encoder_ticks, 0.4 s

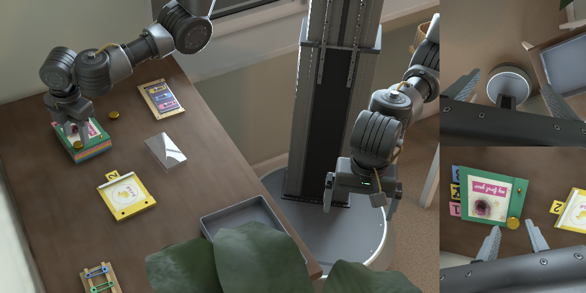R joints 10 12 44 75 45 -92 111, 321 -603 81, 0 0 -100, 37 93 0, 44. L joints 21 -8 -26 83 10 -106 18, 509 64 179, 0 0 -100, 0 -100 0, 110. Torso joints 945. Base. Camera 1330 -50 1181, -68 -13 -72, -19 98 -1
2167,2184,2550,2903,2557,1007,3315,44,2292,1959,1748,2994,2163,842,2248,110,945,0,0,2048

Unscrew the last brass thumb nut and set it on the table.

2202,2186,2557,2857,2680,1039,3449,44,2292,1958,1749,2993,2162,842,2248,110,945,0,0,2048
